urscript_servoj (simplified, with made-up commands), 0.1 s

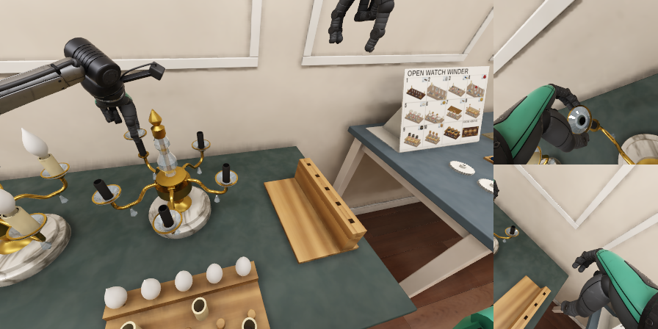R joints 137 63 -92 86 97 -86 13, 535 -331 465, 1 0 -100, 98 20 1, 66, tips 15 6 124, 24 87 125, 6 87 125, -10 40 66, -21 39 59. L joints 99 30 -83 73 58 -78 59, 682 150 225, -2 0 -100, -97 -25 2, 51, tips 15 -13 124, 24 -78 125, 6 -79 125, -10 -43 56, -22 -41 51. Torso joints 221. Base. Head -14 32. Camera 154 -22 519, 73 -21 -65, -24 -97 4
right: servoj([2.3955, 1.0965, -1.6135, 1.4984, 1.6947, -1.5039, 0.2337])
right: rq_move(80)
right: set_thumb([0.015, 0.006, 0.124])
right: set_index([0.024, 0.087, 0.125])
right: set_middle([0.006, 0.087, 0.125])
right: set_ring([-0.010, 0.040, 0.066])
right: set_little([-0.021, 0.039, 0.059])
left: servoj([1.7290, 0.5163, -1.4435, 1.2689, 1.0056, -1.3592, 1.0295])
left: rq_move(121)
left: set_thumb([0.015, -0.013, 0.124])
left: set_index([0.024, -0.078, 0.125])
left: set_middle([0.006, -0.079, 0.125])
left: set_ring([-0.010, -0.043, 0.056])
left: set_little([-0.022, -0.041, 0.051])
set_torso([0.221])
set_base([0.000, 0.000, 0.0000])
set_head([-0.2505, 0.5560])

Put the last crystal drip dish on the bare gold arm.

right: rq_move(79)
right: set_middle([0.006, 0.088, 0.125])
right: set_little([-0.021, 0.039, 0.060])
left: servoj([1.7232, 0.5141, -1.4494, 1.2765, 0.9934, -1.3593, 1.0397])
left: rq_move(160)
left: set_thumb([0.016, -0.025, 0.123])
left: set_index([0.023, -0.071, 0.124])
left: set_middle([0.006, -0.075, 0.124])
left: set_ring([-0.010, -0.044, 0.055])
left: set_little([-0.021, -0.041, 0.052])
set_base([0.000, 0.000, -0.0002])
